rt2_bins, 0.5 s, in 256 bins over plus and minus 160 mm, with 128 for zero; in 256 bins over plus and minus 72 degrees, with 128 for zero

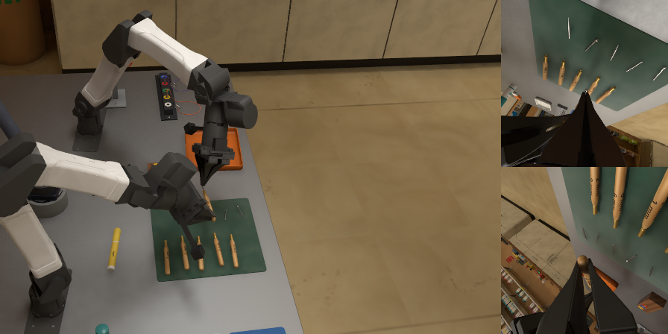R 397 -123 100, 51 57 -64, -69 -17 -71, 10. L 379 -13 106, -8 -55 -83, 95 22 -24, 1. Camera 363 -1108 1133, 8 74 -66, 100 -4 8

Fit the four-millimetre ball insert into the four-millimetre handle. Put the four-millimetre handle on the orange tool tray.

0 130 129 130 129 128 128 255 131 124 130 126 127 128 255
